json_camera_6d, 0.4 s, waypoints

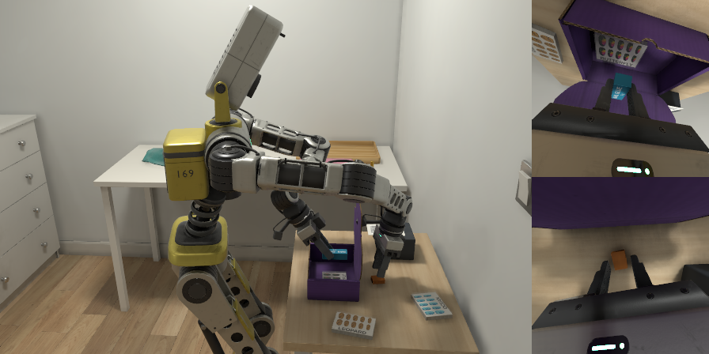R 328 267 1366, -18 93 33, -6 -35 94, 36. L 179 213 1340, 61 76 22, 10 -36 93, 25. Base. Camera 1543, -3 -94 -35
{"right": {"position": [0.328, 0.267, 1.366], "rotation": [-0.982, -0.147, -0.118, -0.060, -0.349, 0.935], "gripper": 0.036}, "left": {"position": [0.179, 0.213, 1.340], "rotation": [-0.785, 0.546, 0.294, 0.100, -0.355, 0.929], "gripper": 0.025}, "base": [0.000, 0.000, 0.000]}

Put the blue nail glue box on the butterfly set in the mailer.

{"right": {"position": [0.329, 0.292, 1.375], "rotation": [-0.983, -0.151, -0.105, -0.046, -0.350, 0.936], "gripper": 0.031}, "left": {"position": [0.180, 0.263, 1.358], "rotation": [-0.785, 0.546, 0.294, 0.101, -0.356, 0.929], "gripper": 0.024}, "base": [0.000, 0.000, 0.000]}
